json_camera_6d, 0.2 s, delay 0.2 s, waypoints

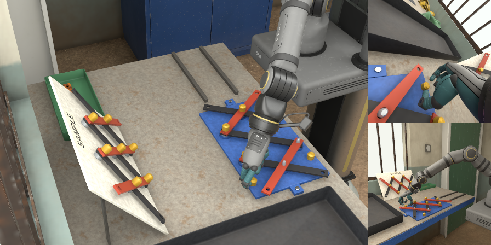R 148 126 1088, -2 75 67, -53 56 -64, 17, tips 14 19 90, 14 60 92, 6 37 62. Base. Camera 830, 2 -75 -66
{"arm": {"position": [0.148, 0.126, 1.088], "rotation": [0.849, 0.363, -0.384, -0.528, 0.560, -0.639], "gripper": 0.017, "thumb": [0.014, 0.019, 0.090], "index": [0.014, 0.060, 0.092], "middle": [0.006, 0.037, 0.062]}, "base": [0.000, 0.000, 0.000]}

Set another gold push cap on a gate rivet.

{"arm": {"position": [0.148, 0.132, 1.093], "rotation": [0.849, 0.361, -0.387, -0.529, 0.555, -0.642], "gripper": 0.017, "thumb": [0.014, 0.019, 0.090], "index": [0.014, 0.060, 0.092], "middle": [0.006, 0.037, 0.061]}, "base": [0.001, -0.001, 0.000]}
